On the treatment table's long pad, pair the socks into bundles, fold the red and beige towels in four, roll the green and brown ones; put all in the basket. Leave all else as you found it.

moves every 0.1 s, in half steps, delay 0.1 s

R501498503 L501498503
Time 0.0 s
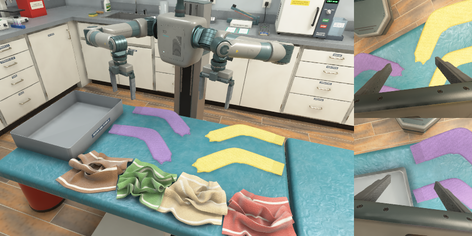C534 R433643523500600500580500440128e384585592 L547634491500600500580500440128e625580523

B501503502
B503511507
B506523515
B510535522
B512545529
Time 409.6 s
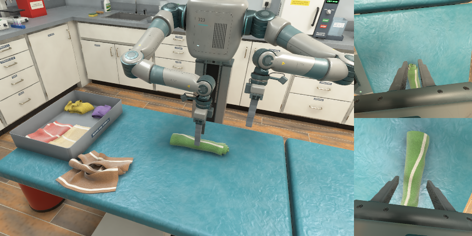C534 R529666460499600498531502595082e454591499 L578633447493598480469479407030e666578468

R499550502
R499548502
R499534502
hold
hold
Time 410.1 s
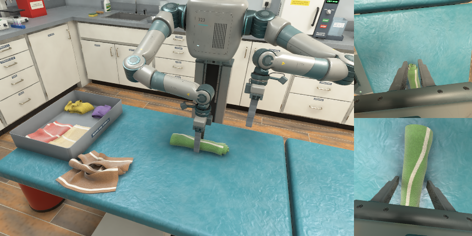C534 R530674460499600498531502595082e456595500 L578633447493598480469479407030e666578468

hold
hold
R499498502500500500497
R499498502500500500496
hold
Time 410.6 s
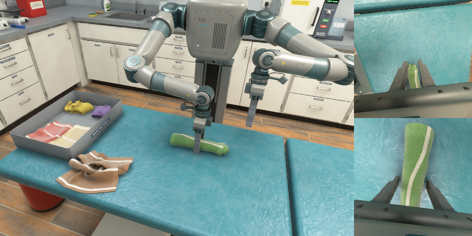C534 R530675460499600498531502595078e456596500 L578633447493598480469479407030e666578468

R499498502500500500497
hold
R498498503500500500497
hold
R498498503500500500497
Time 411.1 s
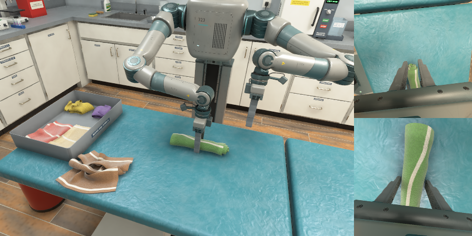C534 R529675460499600498531502595072e456595500 L578633447493598480469479407030e666578468

R499498502
R499498502500500500497
hold
R501498503500500500497
hold
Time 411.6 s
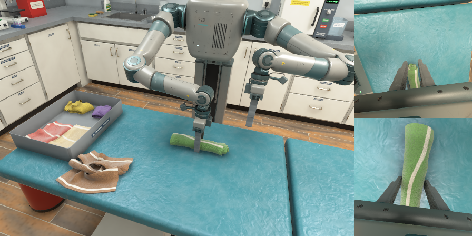C534 R529675460499600498531502595063e456595500 L578633447493598480469479407030e666578468

R499498502500500500497
hold
R499498502500500500497
hold
R499498502498500499497
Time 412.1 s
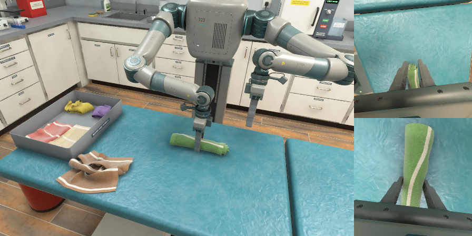C534 R529675460499600499531502595057e456595500 L578633447493598480469479407030e666578468

hold
R499498502500500500497
hold
R501498503500500500497
hold
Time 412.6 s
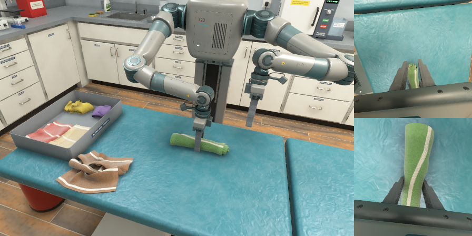C534 R529675460499600498531502595048e456595500 L578633447493598480469479407030e666578468

R498498503500500500497
hold
R498500503500500500497
R499498502
R499498502498500499497
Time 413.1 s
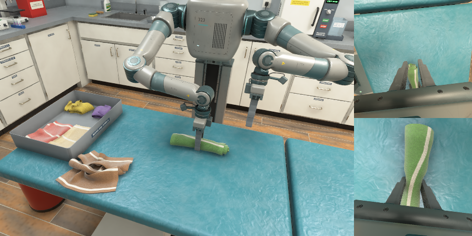C534 R529675460499600498531502595042e456595500 L578633447493598480469479407030e666578468

R499498502
R499498502500500500497
hold
R501500503500500500497
hold
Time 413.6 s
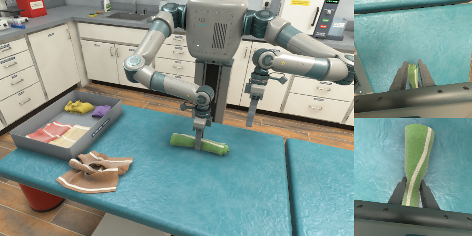C534 R529675460499600498531502595035e456595500 L578633447493598480469479407030e666578468

R499500502500500500497
hold
hold
hold
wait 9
R498484503
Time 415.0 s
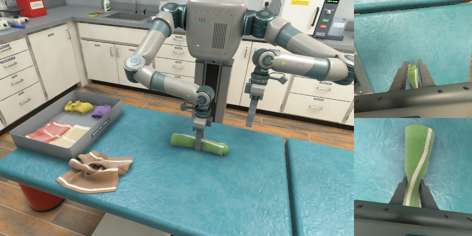C534 R529675460499600498531502595033e456596500 L578633447493598480469479407030e666578468

R498468503
R498446503
R495430504500500500497
R488420504500500500496
R478416505
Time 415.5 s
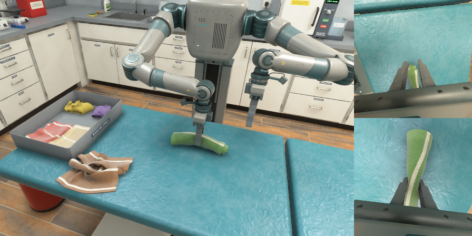C534 R529667460499600498531502595030e455592499 L578633447493598481469479407030e666578467

R467418507e465450499
R458418506
R450424508
R446430510
R443440511
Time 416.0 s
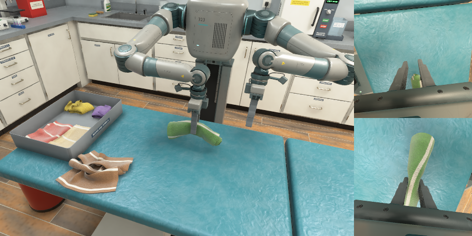C534 R521650461499600498531502595030e445581500 L578633447493598481469479407030e666578468

R440448511
R437454512
R435456513
R432460513
R428464515
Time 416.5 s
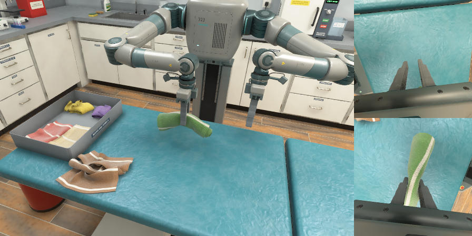C534 R509641463499600498531502595030e435576505 L578633447493598481469479407030e666578468

R421466515
R418470516
R414474518
R414480518
R421486515e443484547
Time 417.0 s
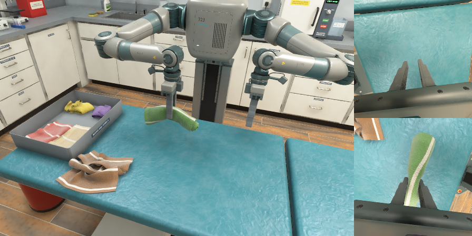C534 R493636466499600498531502595030e422572514 L578633447493598481469479407030e666578468

R434490514
R456494509
hold
hold
hold
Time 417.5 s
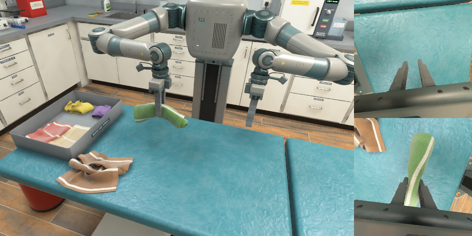C534 R484635468499600498531502595030e416570519 L578633447493598480469479407030e666578468

hold
hold
hold
hold
hold
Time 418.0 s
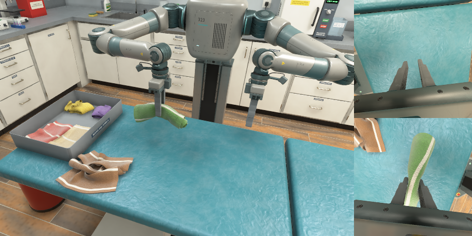C534 R484635468499600499531502595030e416570519 L578633447493598480469479407030e666578468

hold
hold
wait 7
R481494507
R460488514498500499500
R431482522
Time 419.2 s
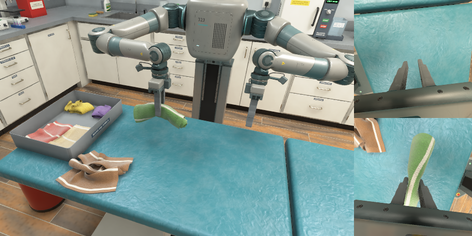C534 R483635468499600499531502595030e416570519 L578633447493598481469479407030e666578468

R410478528
R397476531
R391476532
R390478534499500502500
R390480534
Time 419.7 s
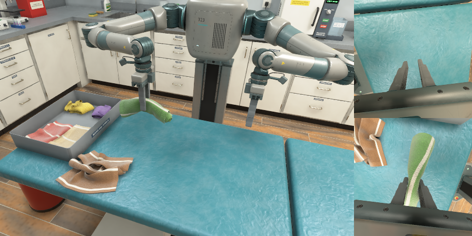C534 R463630474499600498531502595030e403567536 L577633447493598480469479407030e666578468

R391484536e450484584
R389486535e453484587
R391490536e456482586
R389494535497500501500
R390496538
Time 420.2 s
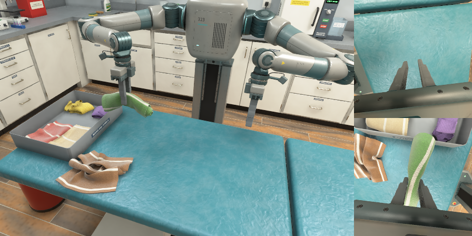C534 R441628481499600497531503595030e394564553 L577633447493598480469479407030e666578468

R388496537
R387498539499500502500
R386500540
R386500540498500503500
R386498540
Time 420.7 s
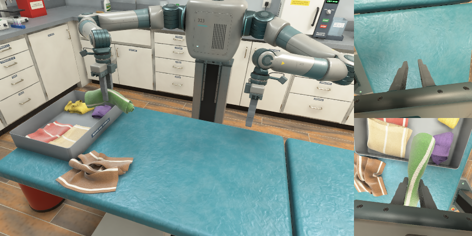C534 R419628488499600496531504595030e389563571 L577633447493598480469479407030e666578467

R388500540496500502500e488490571
R390500541e490488567
R393500540
R394502539
R398504536496500502500
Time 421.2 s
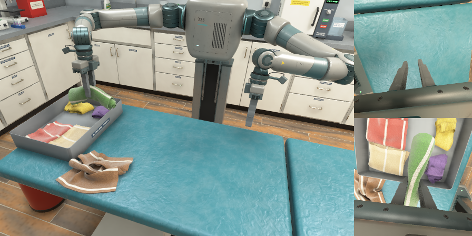C534 R399629495498600494531506595030e387561582 L577633447493598480469479407030e666578468

R401510536
R404528538
R410550539496500502500
R432572532
R460586522
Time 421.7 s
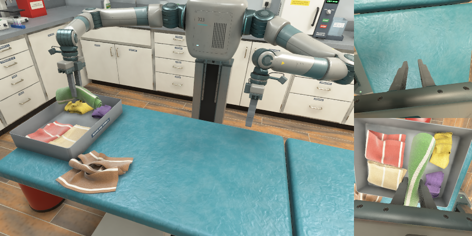C534 R378636503498600492531508595030e386562593 L577633447493598480469479407030e666578468

R482586512
R496576507
R501550506
hold
R503506502
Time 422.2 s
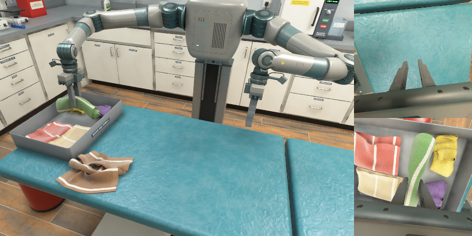C534 R376650505497600492531508595030e387565594 L577633447493598480469479407030e666578468

hold
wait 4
R504496500
hold
hold
hold
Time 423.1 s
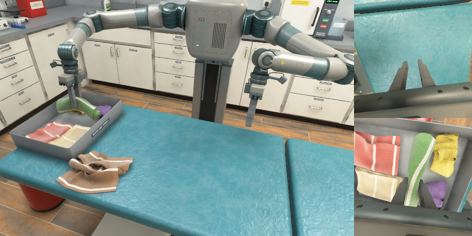C534 R376650505497600492531509595030e387566594 L577633447493598480469479407030e666578468

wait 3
R503504499
R504512500
R504524500
R503532502e500504488
R502536501
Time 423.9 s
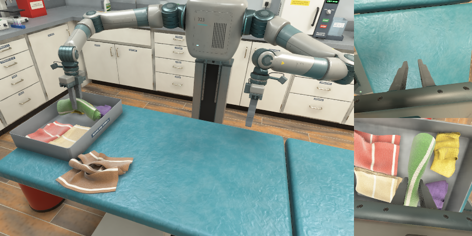C534 R376653505497600492531508595030e387566593 L577633447493598480469479407030e666578468

R502538501
R502538501
R502538501
R500536496
R498536489
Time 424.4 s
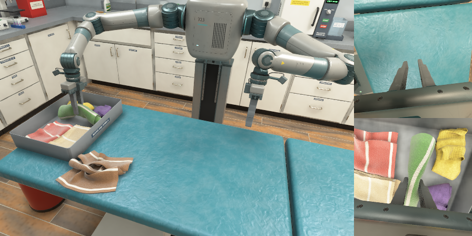C534 R376660505497600492531508595030e387568591 L577633447493598480469479407030e666578468

R496534483
R496534481497500501500
R495530478
R494528477496500502500
R493528474496500502500
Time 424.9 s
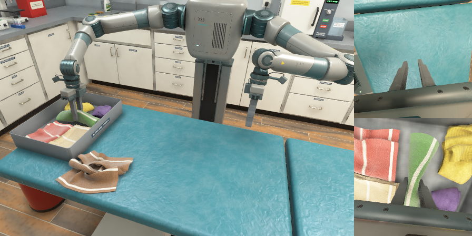C534 R375668500497600491531509595030e388572586 L577633447493598480469479407030e666578468

R493526474496500502500
R494522477496500502500
R496516481496500502500
R498510489
hold
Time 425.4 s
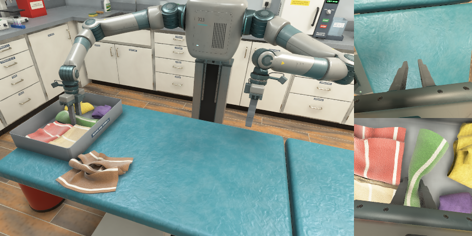C534 R374673496496599489531512594030e388574583 L577633447493598480469479407030e666578468

hold
hold
R505502510501500498500
R507504519503500499500
R507502522
R505502515503500499500
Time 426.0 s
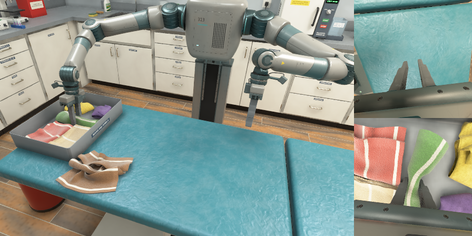C534 R374673497496599489531512594030e388575583 L577633447493598480469479407030e666578468

hold
hold
hold
R501494506500500500536
R503490507
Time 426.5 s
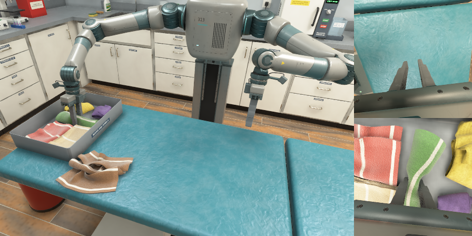C534 R374674498496599490531511595030e388575584 L577633447493598480469479407030e666578468

R503490507
hold
R503494502
hold
hold
